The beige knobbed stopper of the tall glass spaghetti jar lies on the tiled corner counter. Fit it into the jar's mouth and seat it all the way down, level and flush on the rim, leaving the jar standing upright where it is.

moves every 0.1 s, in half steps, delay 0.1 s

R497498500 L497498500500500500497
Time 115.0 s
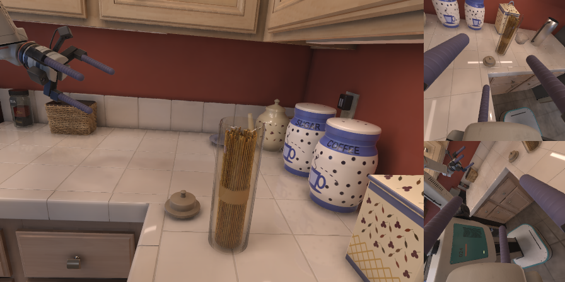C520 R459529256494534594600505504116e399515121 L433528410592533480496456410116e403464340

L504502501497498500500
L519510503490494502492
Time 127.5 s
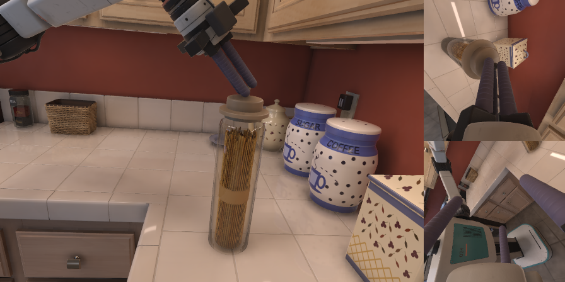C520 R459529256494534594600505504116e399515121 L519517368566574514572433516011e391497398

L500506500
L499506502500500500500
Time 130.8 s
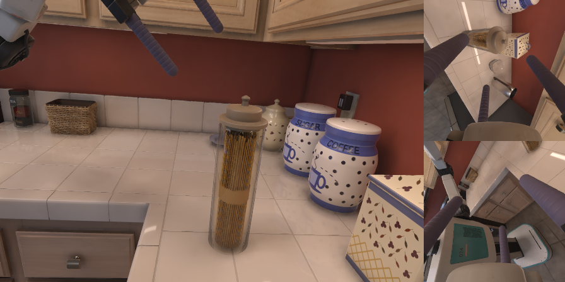C520 R459529256494534594600505504116e399515121 L491504362565575514573434516116e381504404

hold
L498498499
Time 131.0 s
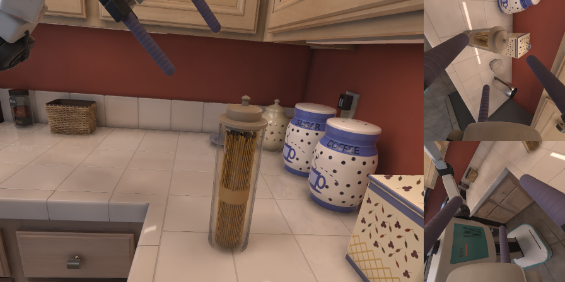C520 R459529256494534594600505504116e399515121 L491504362565575514573434516116e381504405

hold
hold
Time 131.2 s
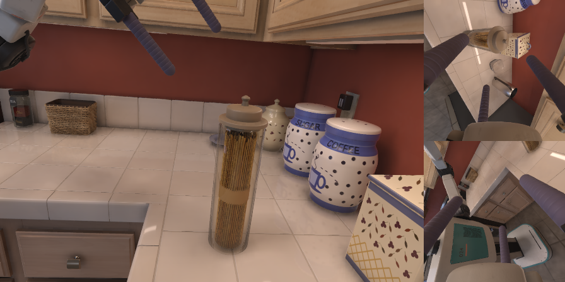C520 R459529256494534594600505504116e399515121 L491504362564575514573434516116e381504405

hold
hold
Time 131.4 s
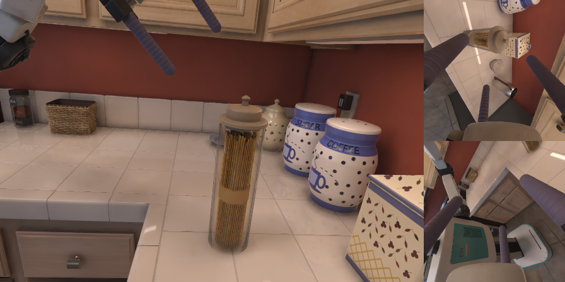C520 R459529256494534594600505504116e399515121 L491504362564575514574434516116e381504405

hold
hold
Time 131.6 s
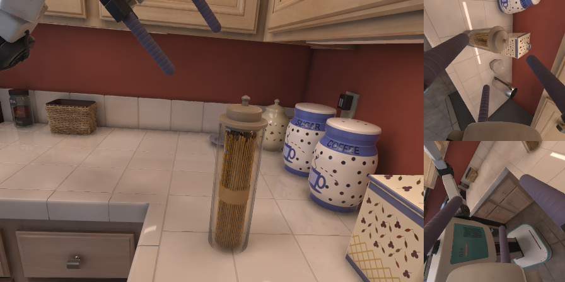C520 R459529256494534594600505504116e399515121 L491504362564575514574434516116e381504405

hold
hold
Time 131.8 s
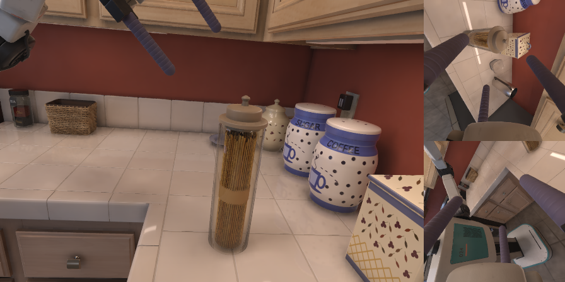C520 R459529256494534594600505504116e399515121 L491504362564575514574434516116e381504405

done
